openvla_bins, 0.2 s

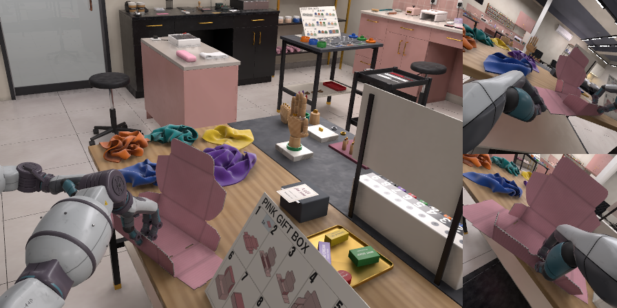R -250 236 1197, -3 90 44, 63 -32 71, 0, tips 22 52 151, 29 70 153, 6 68 153. L -464 168 1432, 63 67 -40, -76 41 -51, 0, tips 18 -63 149, 30 -61 153, 5 -65 154. Base. Camera 794, 3 -90 -44

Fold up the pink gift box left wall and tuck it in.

130 129 131 128 128 128 0 128 128 128 128 128 128 128 128 128 145 147 119 125 128 124 0 128 128 128 128 129 128 128 128 128 128 128 128
